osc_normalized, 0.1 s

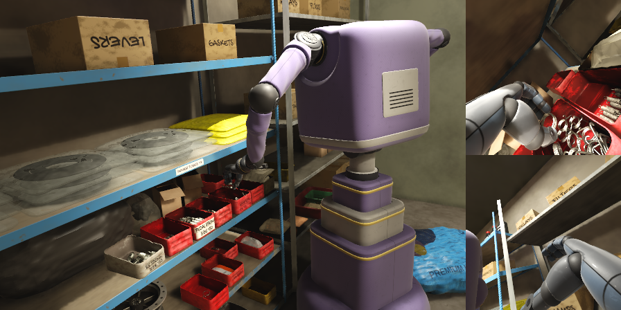R 291 -272 792, -15 99 -6, 77 15 62, 83, tips 17 -11 104, 26 92 107, 7 92 107. L 246 491 404, 34 15 -93, -92 -17 -36, 25, tips 17 -17 106, 26 -57 107, 7 -57 107. Camera -978 1124 898, 85 -45 -26, -49 -87 -8

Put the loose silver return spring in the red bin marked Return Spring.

[0.000, 0.000, 0.000, 0.000, 0.000, 0.000, -1.00, 0.000, 0.000, 0.000, 0.000, 0.000, 0.000, 0.000, 0.000, 0.000, 0.041, 0.024, -0.051, -0.022, 0.022, 0.010, 0.76, 0.000, 0.000, 0.000, 0.000, 0.000, 0.000, 0.000, 0.000, 0.000]
